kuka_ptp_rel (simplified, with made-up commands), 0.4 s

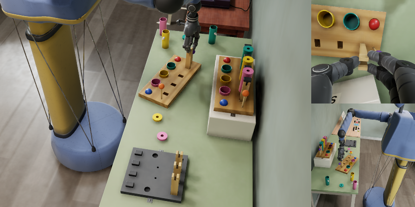R joints 89 11 -110 100 -69 -5 101, 661 94 162, 0 1 -100, 22 98 1, 13, tips 0 -18 176, 15 18 178, -15 17 178. Torso joints 871. Base. Camera 946 -1529 1353, -20 68 -70, 96 29 1

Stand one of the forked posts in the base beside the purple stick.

PTP_REL {A1 -0.32, A2 -0.06, A3 -0.14, A4 -0.42, A5 0.17, A6 -0.15, A7 -0.34}
GRIP(0.0)
